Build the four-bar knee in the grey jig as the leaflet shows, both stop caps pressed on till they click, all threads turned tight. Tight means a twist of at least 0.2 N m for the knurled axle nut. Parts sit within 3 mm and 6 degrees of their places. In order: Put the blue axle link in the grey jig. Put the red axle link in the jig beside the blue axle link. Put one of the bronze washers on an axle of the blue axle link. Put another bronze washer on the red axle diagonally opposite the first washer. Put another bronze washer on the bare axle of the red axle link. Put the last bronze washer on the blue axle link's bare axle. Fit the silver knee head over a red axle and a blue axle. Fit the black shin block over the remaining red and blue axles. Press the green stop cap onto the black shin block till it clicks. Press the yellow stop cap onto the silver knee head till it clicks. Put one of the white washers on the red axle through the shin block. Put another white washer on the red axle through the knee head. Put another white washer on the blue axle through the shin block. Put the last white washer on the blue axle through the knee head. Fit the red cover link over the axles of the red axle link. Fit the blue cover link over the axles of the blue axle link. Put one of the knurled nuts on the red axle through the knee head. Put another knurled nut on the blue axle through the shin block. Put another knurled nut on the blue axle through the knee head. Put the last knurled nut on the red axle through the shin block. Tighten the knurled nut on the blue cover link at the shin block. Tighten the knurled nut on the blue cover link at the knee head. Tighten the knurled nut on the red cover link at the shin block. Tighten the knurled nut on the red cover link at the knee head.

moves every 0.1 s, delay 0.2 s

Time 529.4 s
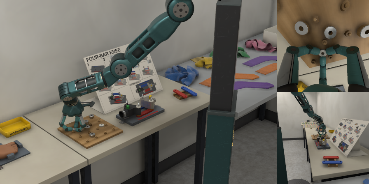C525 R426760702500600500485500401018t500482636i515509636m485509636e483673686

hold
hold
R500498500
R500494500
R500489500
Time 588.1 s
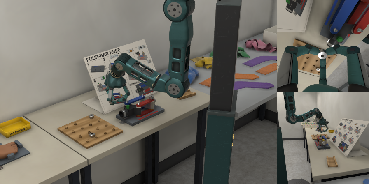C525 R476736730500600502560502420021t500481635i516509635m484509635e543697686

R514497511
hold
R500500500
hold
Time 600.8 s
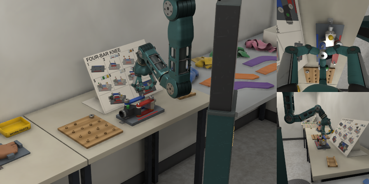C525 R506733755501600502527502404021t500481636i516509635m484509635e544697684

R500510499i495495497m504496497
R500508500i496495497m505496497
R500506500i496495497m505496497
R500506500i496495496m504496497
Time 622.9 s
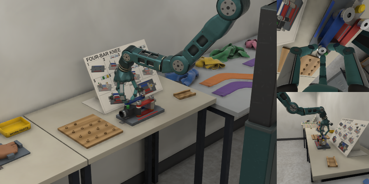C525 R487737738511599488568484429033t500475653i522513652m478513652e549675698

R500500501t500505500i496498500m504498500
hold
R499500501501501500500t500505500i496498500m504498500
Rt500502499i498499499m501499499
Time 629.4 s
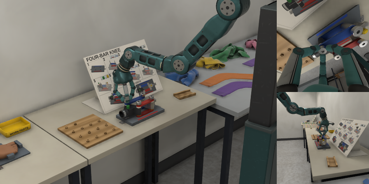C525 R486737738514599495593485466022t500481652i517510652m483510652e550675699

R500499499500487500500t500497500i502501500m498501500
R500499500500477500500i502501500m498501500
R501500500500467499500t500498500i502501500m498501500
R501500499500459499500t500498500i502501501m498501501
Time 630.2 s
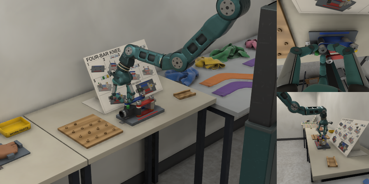C525 R487737738515599506593484532032t500476652i521512652m479512652e548673703

R501500500499449500500
R501500500499450500500
R500499500500450500500
R501499500500449500500
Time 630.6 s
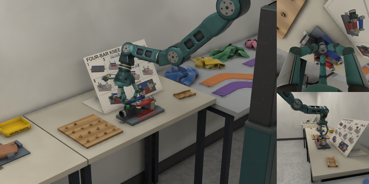C525 R487737738507599514547484587033t500475652i521512653m478513652e544667707

R501500500500449499500
R500500500500449499500
R500499500500449500500
R501499500500449500500
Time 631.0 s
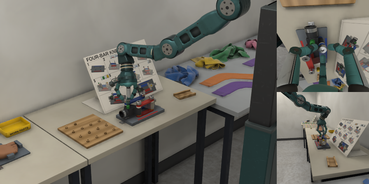C525 R487737738496599515475484596033t500475652i521512653m478513652e537659710

R501500500500449500500
R500500500500449500500
R500500500500449500500
R500500500500448500500
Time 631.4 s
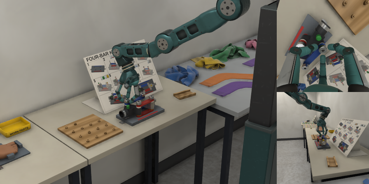C525 R487737738486599509417484553033t500475652i521512653m478513652e533655709

R500500500500449500500
R500500501500449500500
R500500501501449500500
R499500500501449500500
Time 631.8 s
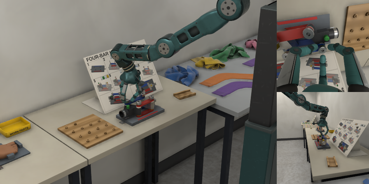C525 R487737738484599497403484482033t500475652i521512653m478513652e534659705

R499500500500449500500
R499500500500449499500
R500501500501449500500
R500501500500449500500
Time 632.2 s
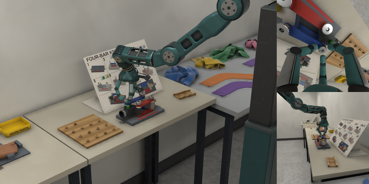C525 R486736738490599487442484421033t500475652i521512653m478513652e539666701

R500500500500450500500
R499499500500451500500
R500500500500454500500
R500501500500462501500
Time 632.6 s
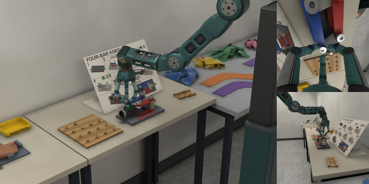C525 R486737738502599484511484402033t500475652i521512653m478513652e545672698

R500502500500470501500
R500501500500480500500
R500500500500491500500
hold
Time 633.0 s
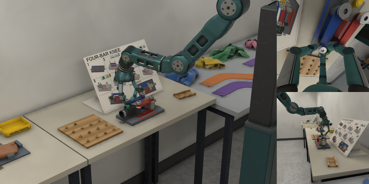C525 R486737738510599488563485424033t500475652i521512653m478513652e548675698

hold
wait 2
R501501500
hold
hold
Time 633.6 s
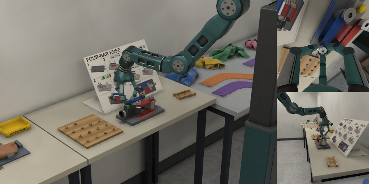C525 R486737738511599489568485429033t500475652i521512653m478513652e549675698

hold
Rt500505500i495497500m504497500
R500500500500501500500
Rt500505500m504497500
R500500500500501500500t500502499i496498498m503498498
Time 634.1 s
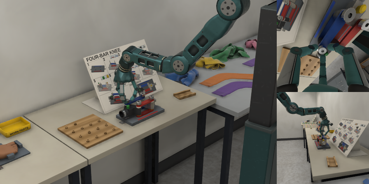C525 R486737738511599489568485429029t500477652i519511653m480512653e549675698

R500500500500501500500t500506497i492495496m508495496
R500500500500503500500t500510495i486492493m513492493
R500499500500509500500t500512495i485491492m515491492
R500499501500516500500
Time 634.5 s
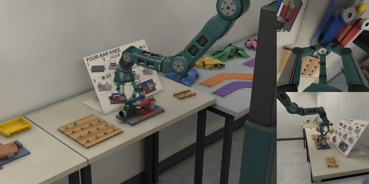C525 R487737738510599489567485427021t500480652i516509652m483510652e549675698

R500499501500525500500
R501499500500532500500
R501499500500538500500
R501499500500541499500
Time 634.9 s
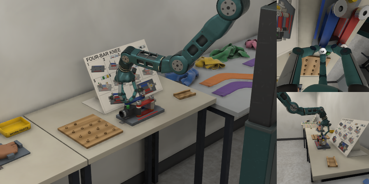C525 R487737738507599486544484412020t500481651i515509652m484509651e548674698

R501499500500542499500
R501499500500542500500
R501499500500543500500
R501499500500543500500
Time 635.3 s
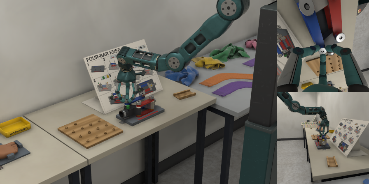C525 R487737738498599484487484402020t500481651i515509652m484509651e544671698

R501499500500543500500
R501499500500542500500
R501499500500542500500
R501499500500542500500
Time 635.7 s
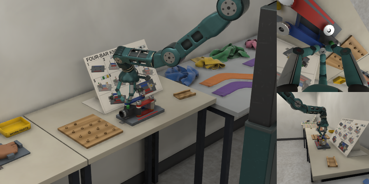C525 R487737738489599489432484429020t500481651i515509652m484509651e539666701

R501499500500543500500
R501499499499543500500
R501499499499543500500
R500499500500542500500
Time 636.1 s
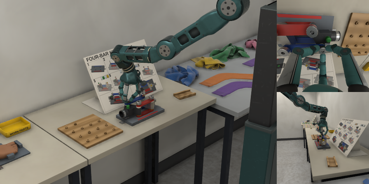C525 R487738738484599498403484482020t500481651i515509652m484509651e534660704

R500499500500542500500i486492492m513492493
R500499500500542500500
R500499500500543500500
R500499500500543501500
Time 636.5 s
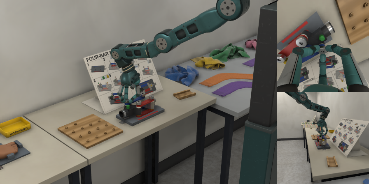C525 R487737738486599507411484542020t500481651i515509652m484509651e531654709

R500499500500543501500
R500499500500543501500
R499499500500543501500
R499499500500543501500
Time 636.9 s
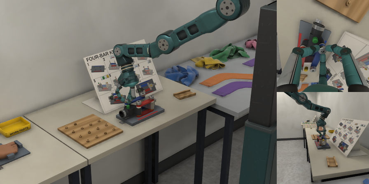C525 R487737738493599514452484587020t500481652i515509652m484509651e534656710

R499499501500542501500
R499500501500542501500
R499499501501543501500
R499499501501543500500
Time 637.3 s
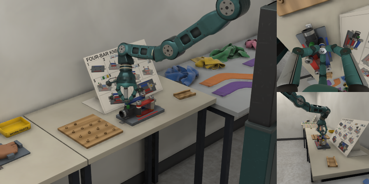C525 R487737738502599515512484598020t500481652i515509652m484509651e539662709

R499499501501543501500
R500499501500543501500
R500499500500542501500
R500499500500542500500
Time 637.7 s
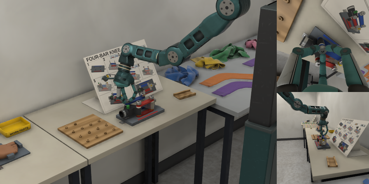C525 R486738738511599512567484572020t500481652i515509652m484509651e544668706

R500499500501543500500
R500499501501542500500
R500499500500539500500
R500499500500536500500
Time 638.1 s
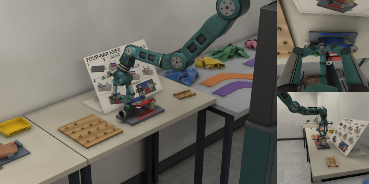C525 R486738738516599503597484519020t500481652i515509652m484509651e548673703

R500499500500529500500i487492493m512492494
R500498500501522500500
R500498500501512500500
hold
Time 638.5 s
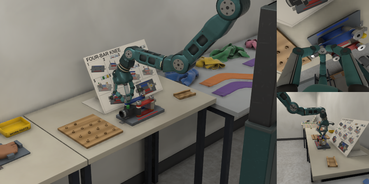C525 R486738738515599495595484473020t500481652i515509652m484509652e550675700

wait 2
Rt500510496i488492493m511492494
Ri488492493m511492494
R500497499t500509496i488492494m511492494
Ri489493494m510492495
Ri489493494m510493495
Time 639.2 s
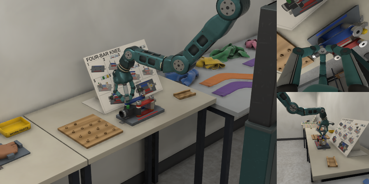C525 R486737738515599495593484466020t500481652i515509652m484509652e550675699

Rt500508496i490493494m509493495
Ri490493494m509493495
Rt500504498i495497497m504497497
R500498500500499500500t500501500i500500501m501500500
Rt500499500i501500500m499500500
R500499500500499500500t500499500i501501500m499501500
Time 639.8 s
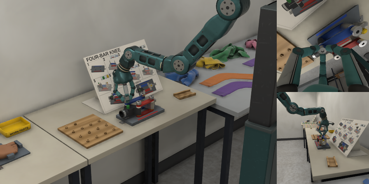C525 R486737738515599495593484466021t500481652i516509652m484509652e550675699

R501500500500495500500t500498500i502501500m498501500
R501500500499487500500t500497500i503501500m497501500
R501499499499477500500t500497500i504502500m497502500
R500499499500468500500t500497500i504502500
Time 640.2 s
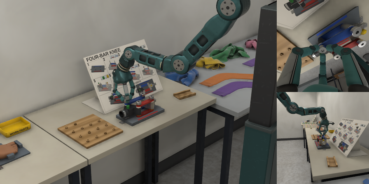C525 R486737738515599496594485470024t500479652i517510652m482510652e550675699

R500500499500460500500m498501500
R500500499500455500500
R500500500500452500500
R501500500500451500500
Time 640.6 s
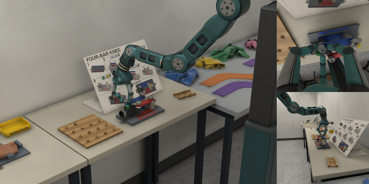C525 R486736738516599502598484513032t500475652i521512653m479512652e549674702

R500500500500450500500
R501500500500450500500
R501500500500451500500
R501500500500451500500
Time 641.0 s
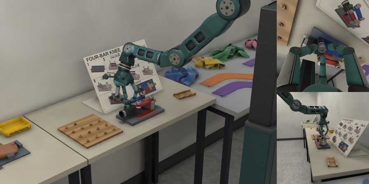C525 R487737738510599512565484574033t500475652i522513653m478512652e545669706

R500499500500451499500
R500499500500451499500
R500499500499451500500
R501500500499450500500
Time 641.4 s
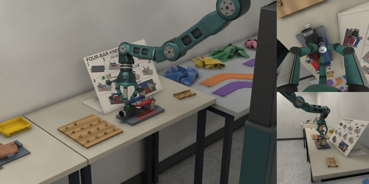C525 R487737738500599516500484599033t500475652i522513653m478512652e539662709

R501500500500451500500
R501500500500451500500
R500499500500451500500
R499499500500451500500
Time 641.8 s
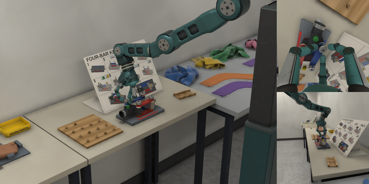C525 R487737738489599512434484574033t500475652i522513653m478512652e534655710

R500500500501451500500
R500500500501450500500
R500500500500450499500
R500500501500451499500
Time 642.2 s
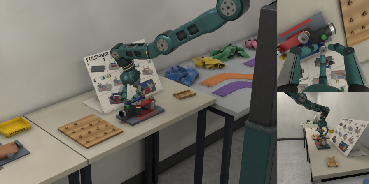C525 R487736738484599502402484512033t500475652i522513653m478512652e533656707

R500500501500451500500
R500501500500451500500
R500500500500451500500
R499500500500451500500
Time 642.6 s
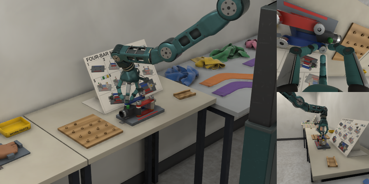C525 R487736738487599491419484443033t500475652i522513653m478512652e536663703

R499500500500451500500
R499500500500451500500
R500500500500453501500
R500500500500456501500
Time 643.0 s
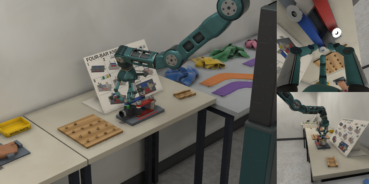C525 R486736738497599484477484404033t500475652i522513653m478512652e542670699

R500501500501463500500
R500501500501470500500
R500501500500481500500
R500501500500491500500
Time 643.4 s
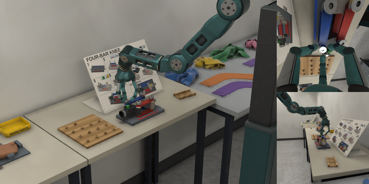C525 R486736738506599486538485409033t500475652i522513653m478512652e547674698

hold
hold
hold
hold
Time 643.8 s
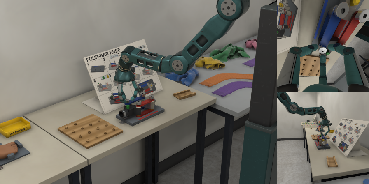C525 R486737738509599488554485417033t500475652i522513653m478512652e548674698

hold
R501501500
hold
R500501500
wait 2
R500500500499501500500t500502500i497498500m502499500
